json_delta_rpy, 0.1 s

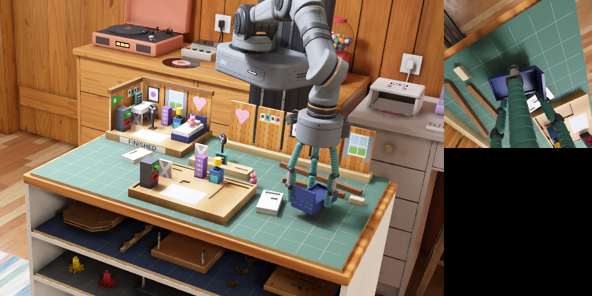R 364 542 54, 0 0 -100, 79 62 0, 81. Base. Camera 1374 1336 681, -62 -68 -38, -76 65 7

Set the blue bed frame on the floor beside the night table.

{"arm": {"position": {"x": 6.4, "y": -7.6, "z": 3.5}, "rotation": {"roll": -0.1, "pitch": -0.2, "yaw": -9.3}, "grip": 0.59}}
